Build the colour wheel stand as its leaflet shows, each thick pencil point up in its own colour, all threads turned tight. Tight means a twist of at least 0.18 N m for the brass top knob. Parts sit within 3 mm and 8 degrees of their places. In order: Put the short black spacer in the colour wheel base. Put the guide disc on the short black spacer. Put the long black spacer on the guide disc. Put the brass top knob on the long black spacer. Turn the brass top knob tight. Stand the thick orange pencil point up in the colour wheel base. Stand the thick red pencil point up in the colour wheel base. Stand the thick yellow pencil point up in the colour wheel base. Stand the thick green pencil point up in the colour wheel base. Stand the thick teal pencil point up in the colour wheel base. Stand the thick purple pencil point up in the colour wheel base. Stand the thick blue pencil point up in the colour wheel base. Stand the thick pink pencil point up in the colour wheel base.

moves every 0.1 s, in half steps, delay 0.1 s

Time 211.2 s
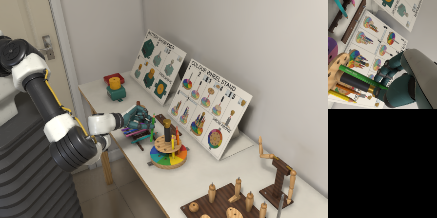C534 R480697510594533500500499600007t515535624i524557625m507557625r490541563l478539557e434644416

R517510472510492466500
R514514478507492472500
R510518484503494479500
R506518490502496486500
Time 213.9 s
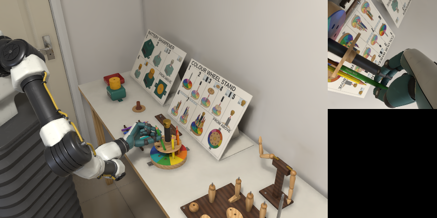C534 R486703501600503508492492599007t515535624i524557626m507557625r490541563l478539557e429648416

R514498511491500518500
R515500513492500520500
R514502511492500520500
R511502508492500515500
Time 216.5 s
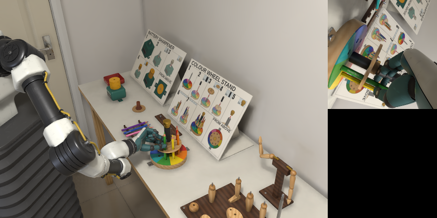C534 R490715503597524507493500600007t515535624i524557626m507557625r490541563l478539557e431650418

hold
hold
R495498503502500490500
R492500502503500483500
R492502502504500485500
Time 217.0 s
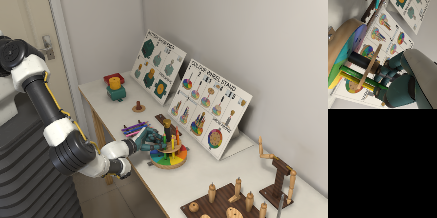C534 R490715503597522507493500600007t515535624i524557626m507557625r490541563l478539557e431650418

R496502502502498490500t500502500
Rt500501500i500499500m500499500
R499498503500500500500t500499500i500501500m500501500
R487494502t500497500i500504500m500504500
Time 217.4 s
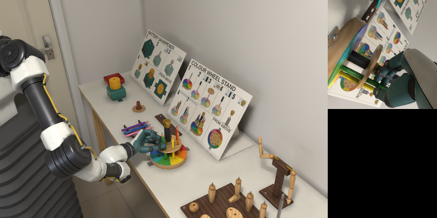C534 R489715503599514508492499600007t515535625i524557626m507557625r490541563l478539557e428654419

R476488501t500497500
R474478497500500504500i500504500m500504500
R481466493497500508500t500503500i500499500m500499500r500499503l501500502
R485458492496500511500r500500502
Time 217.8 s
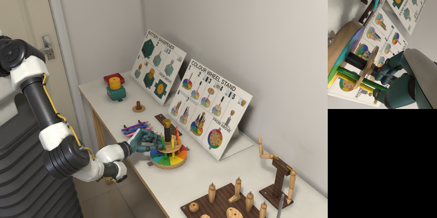C534 R486713502599515508492498600014t515532625i524561626m507561625r490541563l478539557e427652417

R486460494496502511500t500504500i500496500m500496500r500500502
R493474499t500503499i499498499m499499499
R502488504t500501500i500499500m499500500l500500501
R508496507t500502500i500499500m500499500r500500499l500500499
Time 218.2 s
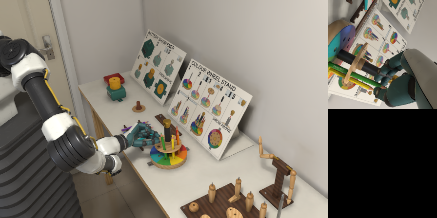C534 R483707500597522507493500600007t515536624i524558625m507558625r491540566l479539559e433642414

R511498508i500499500m500499500
R511498508r500500498
R511498508t500499500m500499500r500500501l500500501
R511498508t500499500
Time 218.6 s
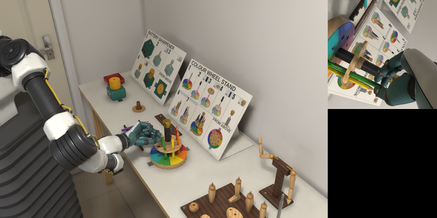C534 R485707501597522507493500600004t515538624i524557625m506557625r491540565l479539558e434643415

R509498509
R505498506
hold
R499496503
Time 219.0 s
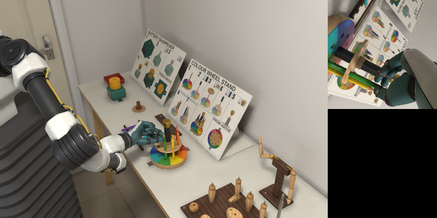C534 R487707502597522507493500600005t515537624i524556625m506556625r491540566l479539559e435643416

hold
hold
R501498502
R502498504
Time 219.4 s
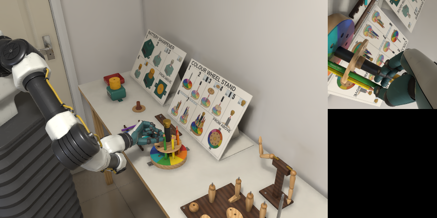C534 R487707502597522507493500600005t515537624i524556625m506556625r491540566l479539559e435643416

R504498503
R504498503
R504498505
R503498505
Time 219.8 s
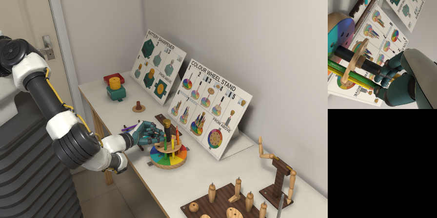C534 R488707502597522507493500600005t515537624i524556625m506556625r491540566l479539559e436643416

R504496505
R503494505
R495486504
R488478503
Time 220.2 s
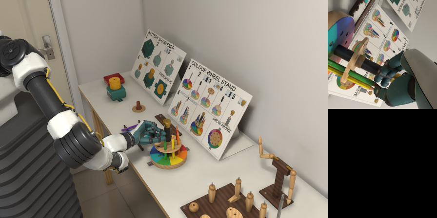C534 R489706503597522507493500600005t515537624i524556625m506556625r491540566l479539559e437642417

R483472502
R482472500
R486480502
hold
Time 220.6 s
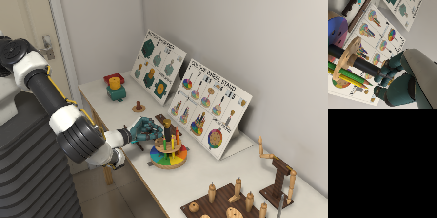C534 R486702503597522507493500600005t515537624i524556625m506556625r491540566l479539559e440637417

hold
hold
R492496506495500504500
R483496510493500512500t500495500i500505500m500505500
R475502517489500519500
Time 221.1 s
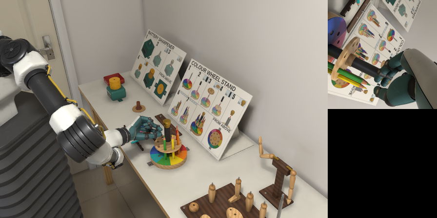C534 R486701503597523506493501600005t515537624i524556625m506556625r491540566l479539559e440636417

R475510521485502525500
R477516527482502531500
R478520533481502534500
R482522536481502534500
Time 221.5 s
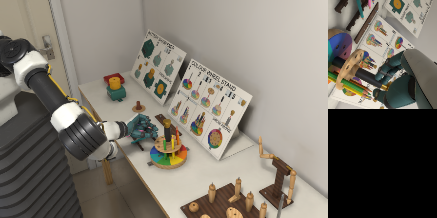C534 R481704506592539502493509599014t515532624i524561625m506561625r491540566l479539559e441635417

R482522536482502536500
R482522537482500536500
R484522541482500536500
R485522543483498535500
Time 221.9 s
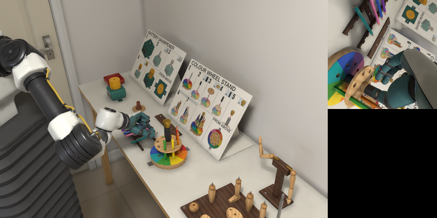C534 R477709512580560495491520598014t515532624i524561625m506561625r491540566l479539559e436646418

R486522545484498536500
R488522544482498537500
R490520543482498537500
R490520545482498537500
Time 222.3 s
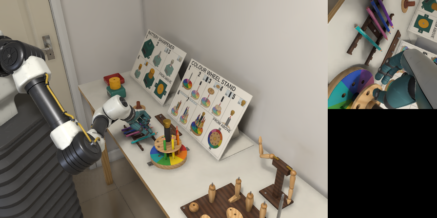C534 R474715520563576488484528595014t515532624i524561625m506561625r491540566l479539559e433659428

R491518546484498536500
R490518549484498536500
R493518550485498538500
R495518549485498538500
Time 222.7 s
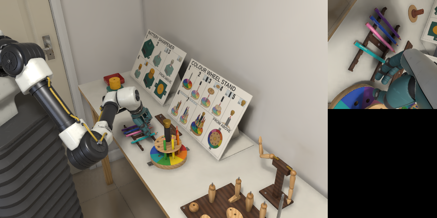C534 R472720528543588479475534591014t515532624i524561625m506561625r491540566l479539559e434668443

R497518548487498537500
R497518548487496537500
R497520550487496537500
R498520547490498534500
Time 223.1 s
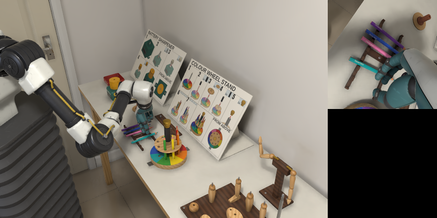C534 R471724538519594471464535587014t515532624i524561625m506561625r491540566l479539559e435674463

R498522543491498531500
R501522530493498523500
R501520520494498516500
R497512508497500508500
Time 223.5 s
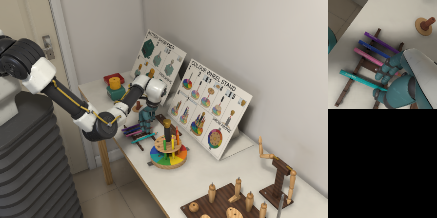C534 R470729546499593464455532583014t515532624i524561625m506561625r491540566l479539559e436675482

hold
R497498499
hold
R499496498500500500500
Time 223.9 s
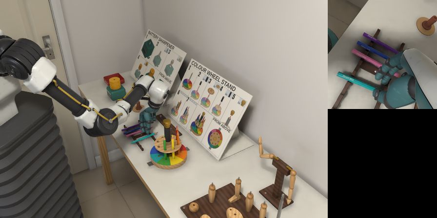C534 R470731547495593463454531583014t515532624i524561625m506561625r491540566l479539559e436674486

hold
hold
R496504497500496500500
R497512495500494500500
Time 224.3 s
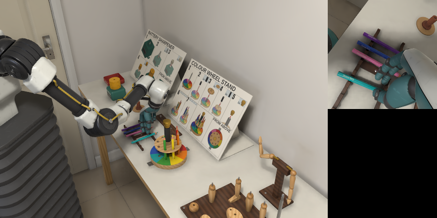C534 R470731547495593463453531583014t515532624i524561625m506561625r491540566l479539559e436674486

R498518492500494500500
R500518491
R501516493
R500514496
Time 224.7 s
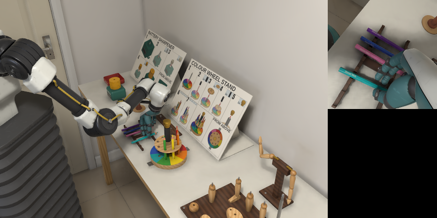C534 R470735546496593463451531581014t515532624i524561625m506561625r491540566l479539559e435674486

R499506498
hold
Rm500501501
Rt500505500i500496500m500496501
hold
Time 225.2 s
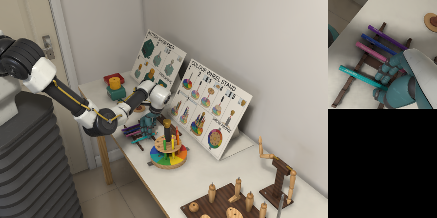C534 R470737545496593463451531581014t515532624i524561625m506561625r491540566l479539559e435675486

Rt500505500i500496500m500495500
Ri500496500m500495500
Rt500502499i500499500m500499499
Rr499500499l500500499
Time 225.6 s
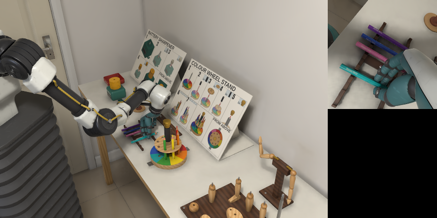C534 R470737545496593463451531581007t515535625i524558625m506556626r491540566l479539559e435675486

Rt500503499i500501500r499500498
Rl500500498
Rm500499500
hold
